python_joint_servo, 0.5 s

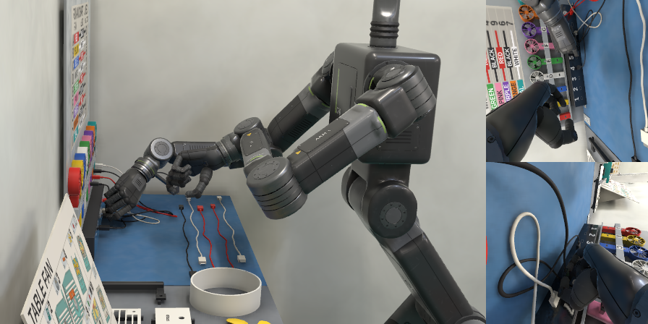R joints 34 22 -27 68 68 -47 -112, 627 -172 24, 76 -1 -65, -5 100 -8, 5, tips 19 33 106, 18 60 108, 7 46 62, -10 43 56, -22 42 51. L joints 55 15 -83 112 -3 -101 22, 453 26 140, 49 59 -64, -77 64 0, 14, tips 17 -26 107, 17 -67 107, 6 -44 74, -10 -41 66, -22 -39 60. Torso joints 339. Base. Camera 546 1599 601, -15 -96 -23, -99 14 6
right.servo_j([0.601, 0.386, -0.475, 1.193, 1.180, -0.817, -1.948])
right.gripper.move(0.005)
right.move_thumb(0.019, 0.033, 0.106)
right.move_index(0.018, 0.060, 0.108)
right.move_middle(0.007, 0.046, 0.062)
right.move_ring(-0.010, 0.043, 0.056)
right.move_little(-0.022, 0.042, 0.051)
left.servo_j([0.967, 0.256, -1.441, 1.952, -0.052, -1.771, 0.383])
left.gripper.move(0.014)
left.move_thumb(0.017, -0.026, 0.107)
left.move_index(0.017, -0.067, 0.107)
left.move_middle(0.006, -0.044, 0.074)
left.move_ring(-0.010, -0.041, 0.066)
left.move_little(-0.022, -0.039, 0.060)
torso.move(0.339)
base.move(0.000, 0.000, 0.000)

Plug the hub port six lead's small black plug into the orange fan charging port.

right.servo_j([0.599, 0.388, -0.474, 1.197, 1.177, -0.814, -1.946])
right.gripper.move(0.000)
right.move_thumb(0.018, 0.033, 0.105)
right.move_index(0.018, 0.060, 0.106)
right.move_middle(0.007, 0.044, 0.068)
right.move_ring(-0.010, 0.041, 0.063)
right.move_little(-0.021, 0.040, 0.057)
left.gripper.move(0.015)
left.move_thumb(0.017, -0.025, 0.106)
left.move_middle(0.006, -0.044, 0.075)
left.move_little(-0.021, -0.039, 0.060)
